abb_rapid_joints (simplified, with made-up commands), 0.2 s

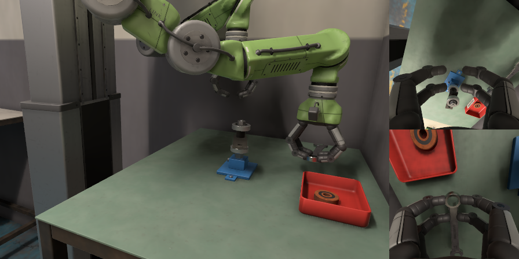R joints -26 8 38 52 137 122 2, 511 11 41, 0 -2 -100, -95 32 -1, 18, tips 19 -19 130, 18 16 130, -18 12 130, -18 -15 129. L joints -20 -64 83 96 64 -153 -80, 300 119 164, 0 0 -100, 96 28 0, 26, tips 18 21 131, 18 -21 131, -18 -20 130, -18 20 131. Torso joints 805. Base. Camera 373 -645 260, -22 94 -25, 97 24 3
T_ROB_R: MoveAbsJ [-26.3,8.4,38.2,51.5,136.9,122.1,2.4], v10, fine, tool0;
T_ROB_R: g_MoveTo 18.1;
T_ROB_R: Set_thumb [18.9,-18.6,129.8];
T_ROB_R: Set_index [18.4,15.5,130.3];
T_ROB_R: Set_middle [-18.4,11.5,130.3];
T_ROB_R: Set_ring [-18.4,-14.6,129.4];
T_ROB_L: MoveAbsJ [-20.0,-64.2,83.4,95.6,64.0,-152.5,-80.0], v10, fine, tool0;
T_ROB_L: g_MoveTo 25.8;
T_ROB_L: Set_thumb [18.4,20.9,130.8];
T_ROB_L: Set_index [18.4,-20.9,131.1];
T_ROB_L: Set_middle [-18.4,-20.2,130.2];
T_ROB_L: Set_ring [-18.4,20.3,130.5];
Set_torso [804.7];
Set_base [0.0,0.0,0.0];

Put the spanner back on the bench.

T_ROB_R: MoveAbsJ [-27.2,13.6,31.8,47.0,142.9,112.0,10.5], v150, fine, tool0;
T_ROB_R: g_MoveTo 3.6;
T_ROB_R: Set_thumb [18.5,-0.1,118.9];
T_ROB_R: Set_index [18.4,-11.5,109.3];
T_ROB_R: Set_middle [-18.4,-12.5,110.2];
T_ROB_R: Set_ring [-18.4,11.3,111.4];
T_ROB_L: MoveAbsJ [-20.0,-63.6,82.0,96.1,63.4,-151.8,-80.5], v30, fine, tool0;
T_ROB_L: g_MoveTo 25.9;
T_ROB_L: Set_thumb [18.4,20.8,130.8];
T_ROB_L: Set_index [18.4,-20.7,131.1];
T_ROB_L: Set_middle [-18.4,-20.4,130.3];
T_ROB_L: Set_ring [-18.4,19.9,129.8];
Set_torso [809.4];
Set_base [0.1,0.0,0.0];
